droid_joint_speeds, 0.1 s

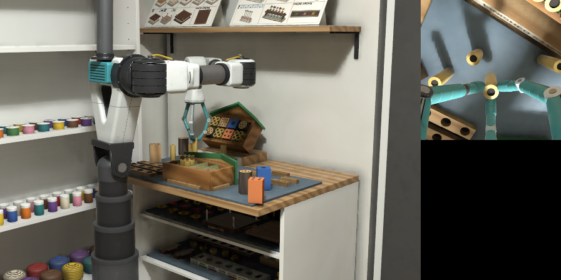R joints 92 0 -89 76 -91 91 -24, 474 183 956, 0 0 -100, 18 -98 0, 17, tips 0 -15 198, 13 8 199, -12 7 199. Torso joints 355. Base. Camera -899 -1743 1370, 59 79 -18, 80 -60 0

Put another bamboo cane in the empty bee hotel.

[0.18, 0.42, 0.16, 0.63, 0.20, 0.19, 0.23, 0.99, 0.000, 0.000, 0.000, 0.000, 0.000, 0.000, 0.000, 0.000, 0.000, 0.000, 0.000, 0.000, 0.00]
